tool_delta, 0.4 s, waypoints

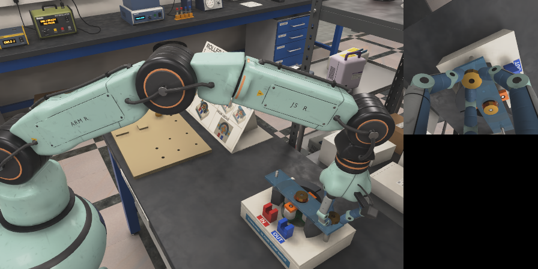R 277 546 452, 0 100 0, -90 0 43, 23, tips 0 -19 146, 18 10 146, -16 9 146. Base. Camera 691, -2 58 82, 100 3 0

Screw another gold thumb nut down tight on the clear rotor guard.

R500500507500500500485t501511495i485492492m514494493 B500500500
